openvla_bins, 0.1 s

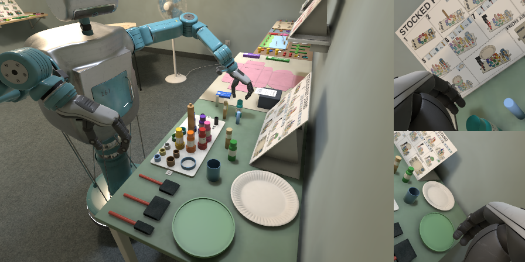R -207 35 527, 1 80 60, 100 4 -6, 41, tips 15 19 124, 21 75 126, 4 75 125. L 221 -176 1107, 1 79 61, -97 -14 20, 44, tips 15 -17 125, 22 -76 125, 4 -76 126. Base. Camera 1419, -1 -79 -61

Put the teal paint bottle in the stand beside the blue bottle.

128 128 128 128 128 128 109 128 128 128 128 128 128 128 128 128 128 129 129 128 128 128 103 128 124 128 127 130 128 128 131 128 128 128 128
